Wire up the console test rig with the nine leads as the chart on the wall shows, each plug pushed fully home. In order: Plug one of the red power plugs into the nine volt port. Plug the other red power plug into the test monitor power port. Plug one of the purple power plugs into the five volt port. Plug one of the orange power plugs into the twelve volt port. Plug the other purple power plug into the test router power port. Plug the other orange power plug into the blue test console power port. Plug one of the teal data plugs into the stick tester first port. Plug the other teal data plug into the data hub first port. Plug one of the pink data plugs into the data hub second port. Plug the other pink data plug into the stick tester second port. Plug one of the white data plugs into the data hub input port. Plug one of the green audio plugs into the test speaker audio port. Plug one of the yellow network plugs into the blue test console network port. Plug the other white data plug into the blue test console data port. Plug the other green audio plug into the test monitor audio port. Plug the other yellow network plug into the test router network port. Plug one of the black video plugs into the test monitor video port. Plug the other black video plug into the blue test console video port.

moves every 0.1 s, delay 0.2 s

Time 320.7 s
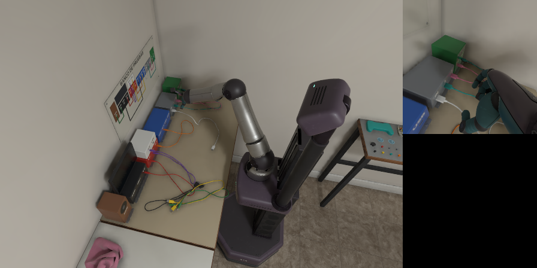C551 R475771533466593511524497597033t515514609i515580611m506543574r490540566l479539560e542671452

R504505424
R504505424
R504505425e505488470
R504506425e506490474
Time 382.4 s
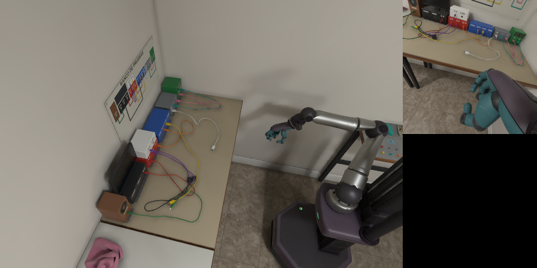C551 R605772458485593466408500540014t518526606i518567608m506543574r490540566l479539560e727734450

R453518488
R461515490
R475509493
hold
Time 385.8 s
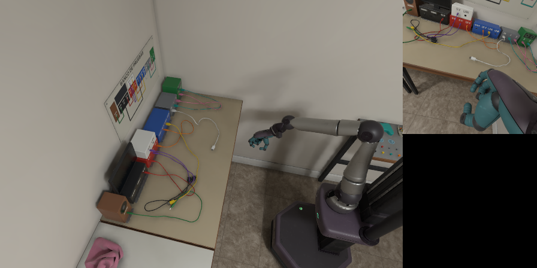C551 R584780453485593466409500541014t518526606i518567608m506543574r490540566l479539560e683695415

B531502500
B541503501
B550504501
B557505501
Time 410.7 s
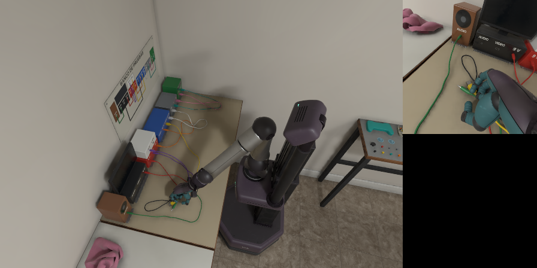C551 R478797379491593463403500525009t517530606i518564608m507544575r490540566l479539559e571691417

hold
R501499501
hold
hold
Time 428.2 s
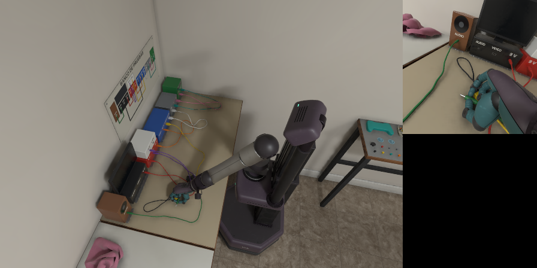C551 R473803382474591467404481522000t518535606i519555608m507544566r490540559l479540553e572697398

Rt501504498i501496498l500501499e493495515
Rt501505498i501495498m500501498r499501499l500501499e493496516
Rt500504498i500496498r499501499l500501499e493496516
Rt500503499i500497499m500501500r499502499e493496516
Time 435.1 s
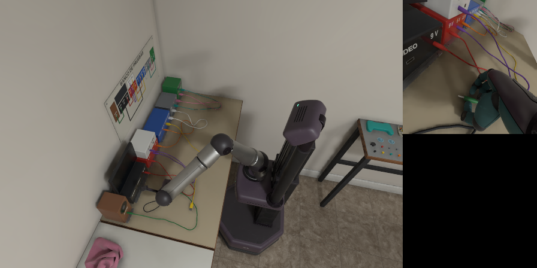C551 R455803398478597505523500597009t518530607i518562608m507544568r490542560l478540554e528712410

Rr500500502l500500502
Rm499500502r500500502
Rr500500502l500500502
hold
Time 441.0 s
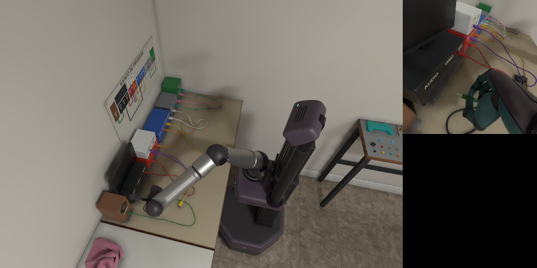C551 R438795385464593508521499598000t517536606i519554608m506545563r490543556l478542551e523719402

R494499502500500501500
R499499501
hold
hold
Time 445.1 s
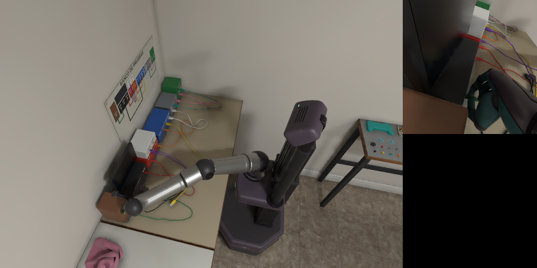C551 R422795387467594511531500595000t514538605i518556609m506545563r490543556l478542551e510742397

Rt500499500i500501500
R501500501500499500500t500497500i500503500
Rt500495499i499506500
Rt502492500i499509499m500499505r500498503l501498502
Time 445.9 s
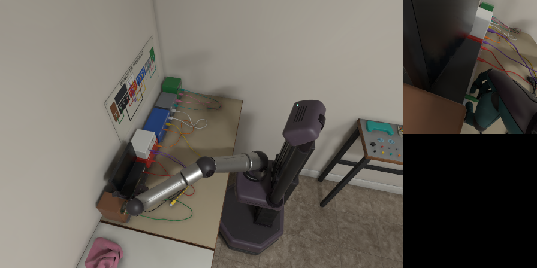C551 R422796387466594510527500596010t516529606i517564608m506544567r490541559l478541553e511739398

R520483499500497500500r500500502l500500502e517470503
R528480499500491501500r500500502
R532483500500485501500t500497500i499503500r500500502l500500502
R534489501500480501500r500500502
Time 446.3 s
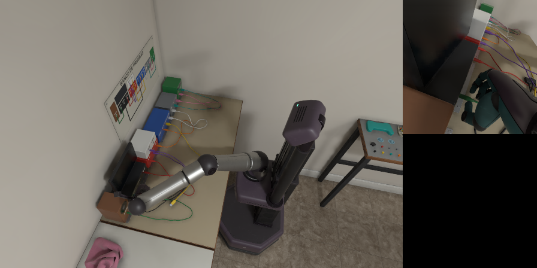C551 R425793387466594509525500597009t517530606i518564608m506543574r490541563l478540557e513735399

R535493501500477500500i500502500r500500502
R535495501500476500500
R535496501500476500500l501499501
R535497502499476500500
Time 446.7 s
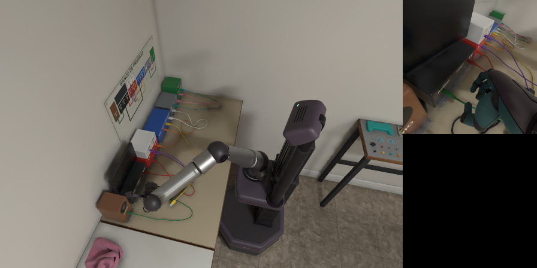C551 R435789387464593502504500600013t517527606i517567608m506543574r490541565l478540559e524717404

R535497502499476500500
R536497501499476500500
R535498501500476501500
R535499501500476501500
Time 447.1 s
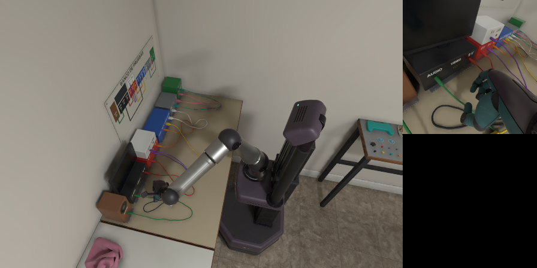C551 R446788387465593491477500597013t517527606i517567608m506543574r490541566l479539560e536705412

R535500501500476501500
R535501502500477500500
R534503501500477500500
R532507502500477500500
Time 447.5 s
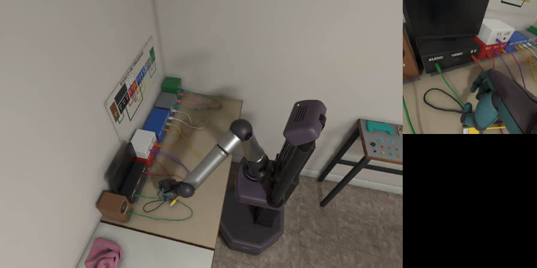C551 R457788386467593482452500588013t517527606i517567608m506543574r490541566l479539560e548697419

R530512501499477500500
R526518501499479500500
R521522501499483500500
R513518501500489500500
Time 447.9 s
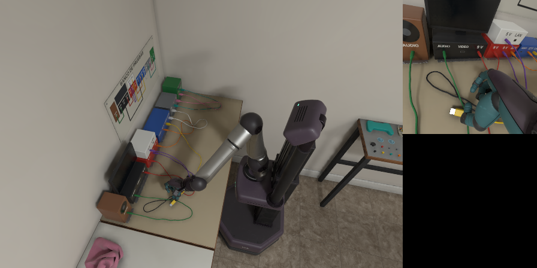C551 R467791386473593474431500572013t517527606i517567608m506543574r490541566l479539560e559693424

R507510501
hold
hold
hold
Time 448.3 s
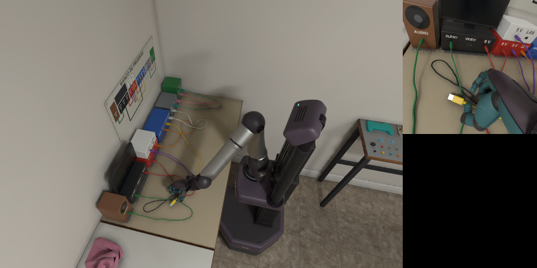C551 R472796386476593471423500563013t517527606i517567608m506543574r490541566l479539560e562692425

R496506493
R491513486501500501500
R490518484
R492519488
R496513494e488505490
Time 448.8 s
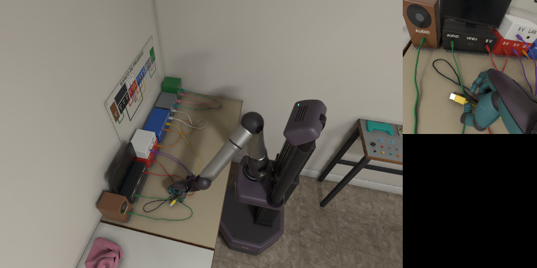C551 R471798385476593471422500563013t517527606i517567608m506543574r490541566l479539560e559693424

hold
hold
Rt500505500i500495500
hold
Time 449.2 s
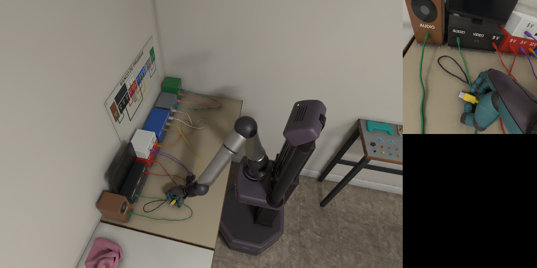C551 R468803382476593472423499563013t517527606i518567608m506543574r490541566l479539560e553695421

Ri501495500
Ri501495500
Ri501495500
Rt500498500i500498499
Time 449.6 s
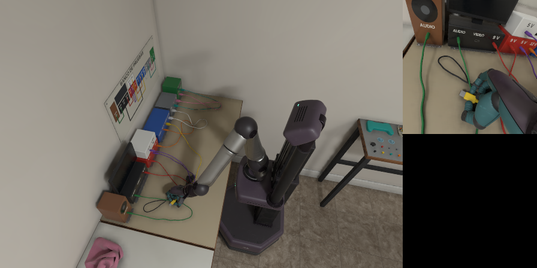C551 R468803381476593472422499563006t517531606i518562608m506543574r490541566l479539560e553695420

Rt501503498i501495497m500500499r500500499l500500499
Rt501507497i501492496m500500497r500500497l500500497
Rt501509497i501491496l501500497
Rm500500497r500500497
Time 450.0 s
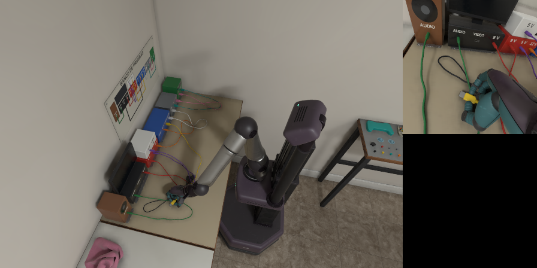C551 R468803381476593472422499563006t517531606i518560608m506543574r490541566l479539559e553695420

Rm500500497r500500497l501501498
Rm500500497l500500498
Rm500500497r500500497l500500498
Rm500500497l500500498
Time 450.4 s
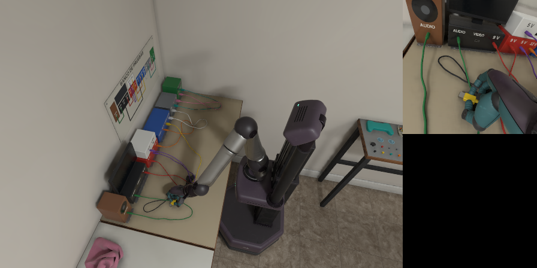C551 R468803381476593472422499563003t518533606i518559608m507543569r490541562l479539556e553695420

Rt501508496i502491495m500500497r500501497l500501498
R501494502
R501486504m500501498r500501498l500501498
R500474510500503500500
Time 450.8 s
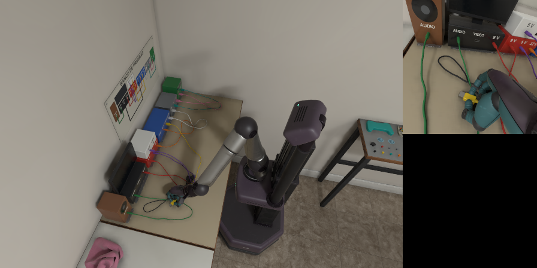C551 R468803381476593472422499563003t518533606i518559608m507543565r490541558l479540553e553695420

R498464520499508500500
R496457531499515500500m500501499r499501499l500501499
R495453540499520500500
R494454547499523499500
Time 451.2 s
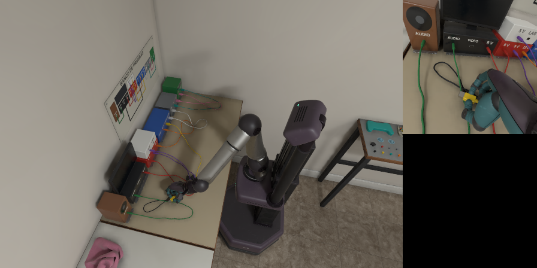C551 R468795385474593473426499567003t518533606i519559608m507544564r490542557l478541551e558693423

R494457553499525499500
R494464558499525499500
R494470562499525499500
R494478564498525499500
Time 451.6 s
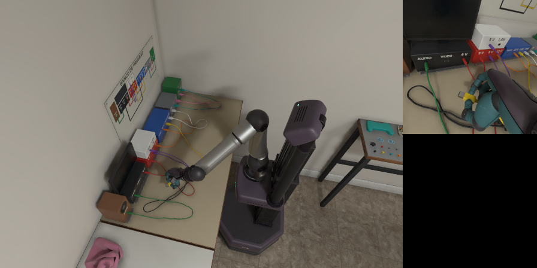C551 R465781400469592479445500583004t518533606i519559608m507545563r490542556l478542551e566691427

R494486566498526499500
R494492568498526499500
R494496569499526500500
R494500569499525500500
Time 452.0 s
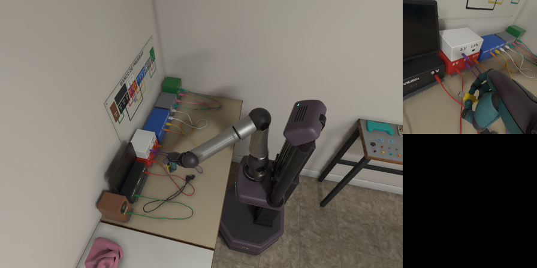C551 R463775418465593485467502594004t518533606i519559608m507545563r490542556l478542551e568691429

R493502569499525500500
R489507565499525500500
R482513559499525500500
R475515546499521500500
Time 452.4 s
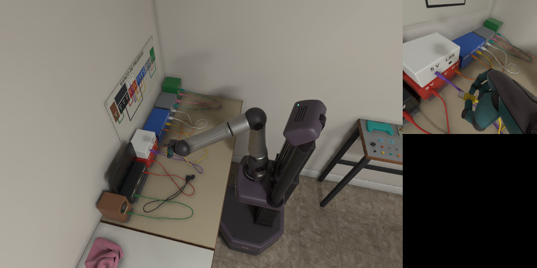C551 R460774443462593495498504600004t518533606i519559608m507545563r490542556l478542551e564692430

R470514532499515500500
R474509518500509501500
R483504509500504501500
hold
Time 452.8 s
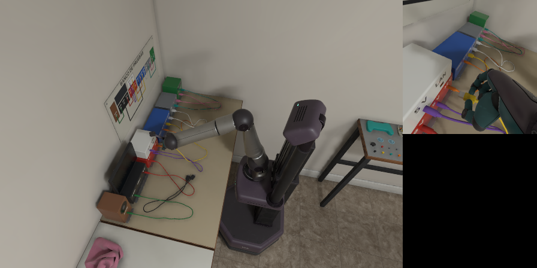C551 R451779458463593502520506598004t518533606i519559608m507545563r490542556l478542551e551695432

hold
hold
hold
R496499501503499502500e497501494
R490499502505498504500
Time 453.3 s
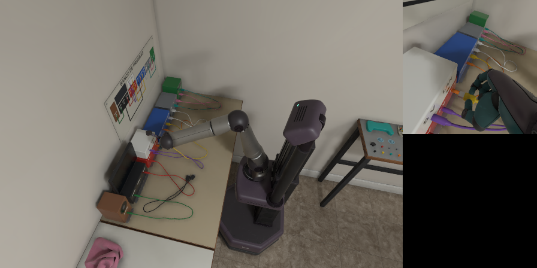C551 R448779459462592503522506597004t518533606i519559608m507545563r490542556l478542551e546698432

R486499502507498505500
R484498503506498505500
R488498503
R491499503502499502500
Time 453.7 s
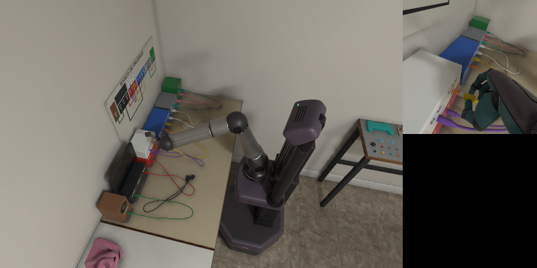C551 R445779460459591507520502598004t518533606i519559608m507545563r490542556l478542551e545698431

R495499502
R497499502
R498499501
R499499501
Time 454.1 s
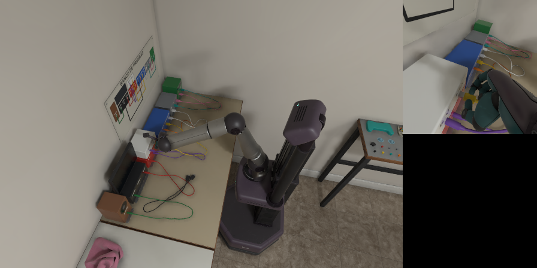C551 R441779460457590509519499598004t518533606i519559608m507545563r490542556l478542551e542699430

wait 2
Rt501515492i503484490m500500501r500500501l501500501
Rt502525484i505476482
R500499500498501501500t504530479i507472476
R499499501496501501500t504530478r500501499
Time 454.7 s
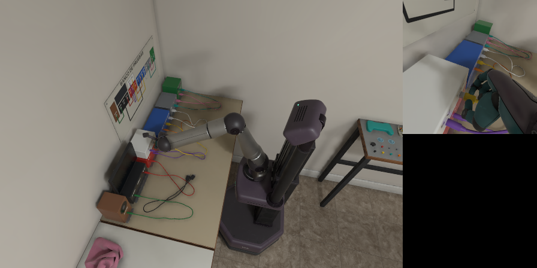C551 R441779461457590509519499598004t518533606i518559608m507545563r490542557l478542551e542699430

R498499501i507471475m500500499
R497499502498501500500l500500499
R496499501499502500500
R495499501
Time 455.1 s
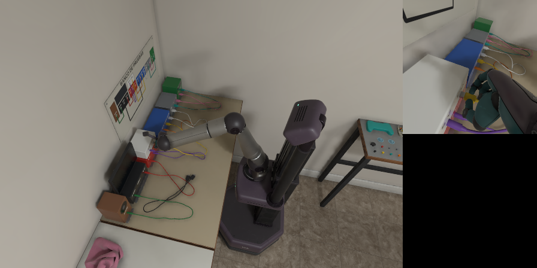C551 R441779461456590507520502598003t517535606i518560609m507545563r490543556l479542552e542699431

R494500501500502501500
R493499501500502501500t506527479i508469474
R493499501500502500500
R492499501500502500500
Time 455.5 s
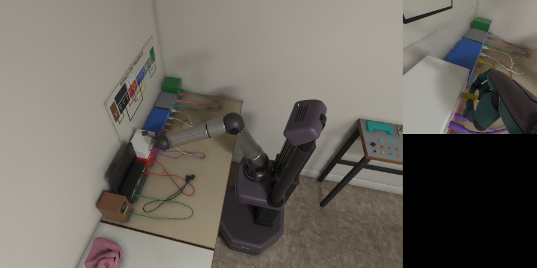C551 R440779461456590508523502597002t516536606i518561609m507545563r490543556l478542551e541700431

R492499501499502500500
R491499502499502501500
R491500502499502501500
R491500502500502500500
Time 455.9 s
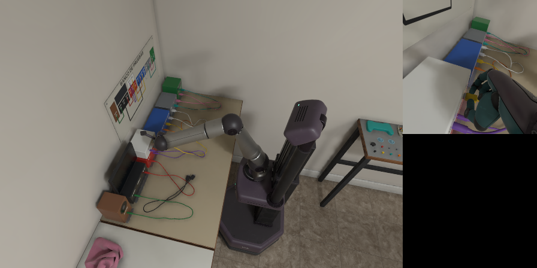C551 R439779461457590509525502597002t514536605i518561609m507545563r490543556l478542551e539701430

R492500502500501500500
hold
hold
hold
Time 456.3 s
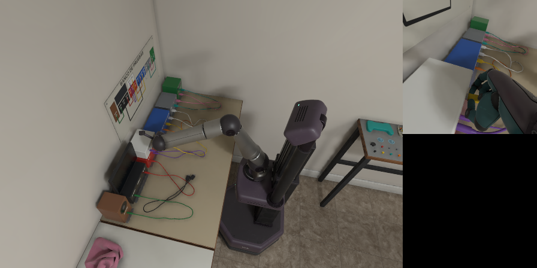C551 R437779461457590510528502596002t513536605i518562609m507545563r490543556l478542551e537702430

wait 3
R496500501502500500500
R495499501505500499500
R494500501
Rt510526481i509468473
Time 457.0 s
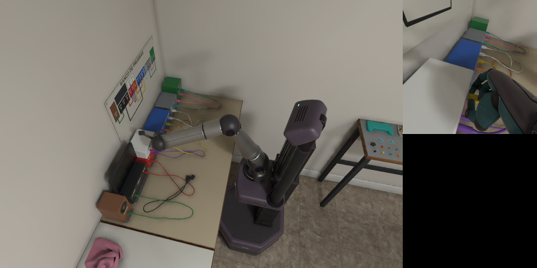C551 R437779461457590511528502596002t514536605i518562609m507545563r490543556l478542551e537702430

R493499502501499500500
R493499502
hold
Rt507527479i508468474
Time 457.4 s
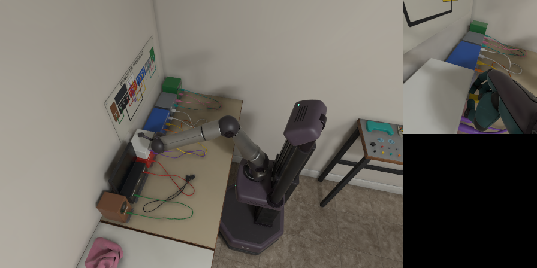C551 R437779461458590514528498596002t515536605i518562609m507545563r490543556l478542551e535703429

hold
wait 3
R499499501497495501500
R502499500495491502500
R505499499495491502500
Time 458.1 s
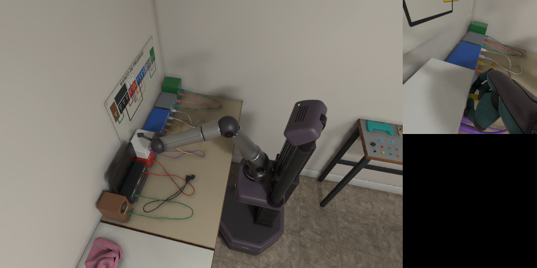C551 R437779461458590515528497596001t516537605i518562609m507545563r490543556l478542551e535703429

R506499499496494501500
R508499498498497500500
R509499498
R512499498
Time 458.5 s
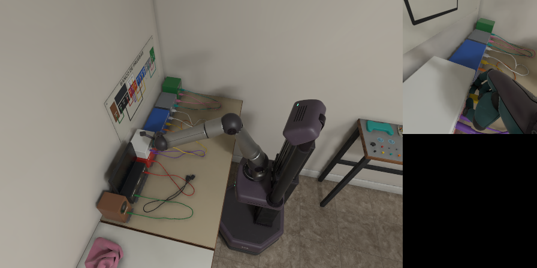C551 R437779461455589507520502598001t518537606i518561609m507545563r490543556l478542551e539701431

R513499498
R512499498
hold
hold
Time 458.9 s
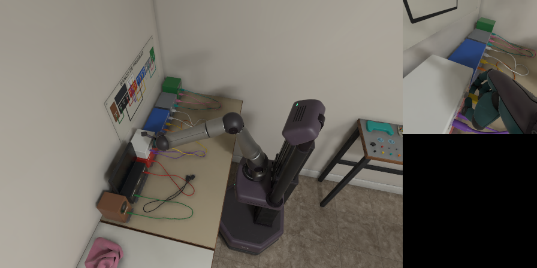C551 R439779460456589506519502598001t520537606i518561609m507545563r490543556l478542551e541700431

hold
hold
hold
R505499500t500523481i507471478
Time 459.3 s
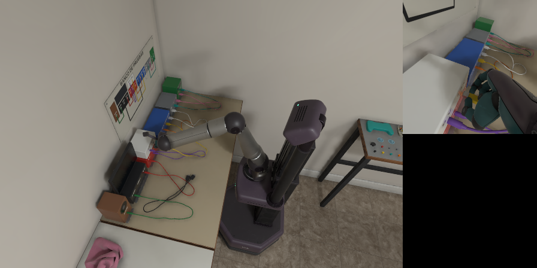C551 R441779460456589506519503598001t520537606i518561609m507545563r490543556l478542551e542699431

R508499499t499520485i506474483m500500499r500501499
R510499498t498516488i505477486
R510499498t498512491i504481489
Rt499511493i504484491
R505499500t500510495i503485492
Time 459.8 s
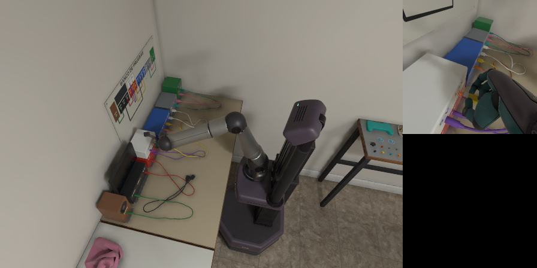C551 R442779460456589506519503598002t518536606i518561609m507545562r490544556l478542551e544699431

Rt500509495i503487492
Rt500509495i503488493
Rt500509495
Rt501508496i501489494m500500501
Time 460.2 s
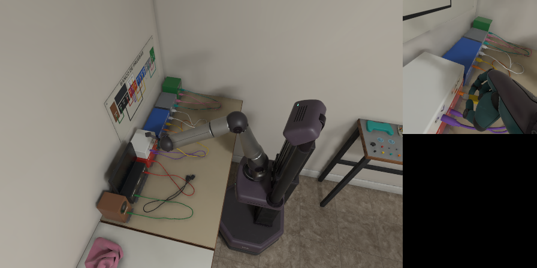C551 R444779459456589506519503598003t516534606i518559610m507545562r490544555l478542551e545698431

Ri500490494
hold
hold
R507505506
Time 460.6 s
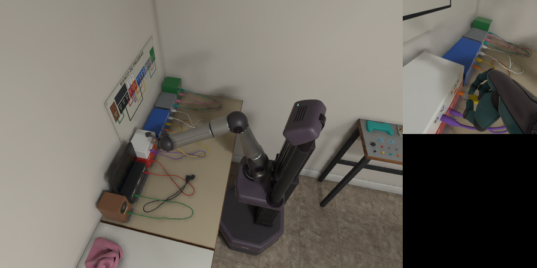C551 R444779459456589506519503598003t516534606i518559609m507545563r490544555l478542551e545698431

R514513512500500499500t501508496
R524522521501500499500
R530528526501500499500
R536534531501500499500
